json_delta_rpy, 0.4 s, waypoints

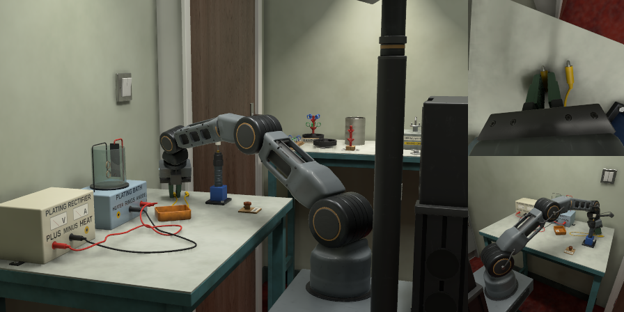R 642 -310 19, 21 -33 -92, -85 -52 0, 10. Base. Camera -191 1320 416, 36 -92 -16, -93 -36 -1

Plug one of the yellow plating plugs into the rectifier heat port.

{"arm": {"position": {"x": -41.9, "y": 63.4, "z": 94.3}, "rotation": {"roll": 0.1, "pitch": -0.1, "yaw": 9.0}, "grip": 0.00}, "base": {"forward": 0.1, "left": 0.0, "turn_left": 0.0}}
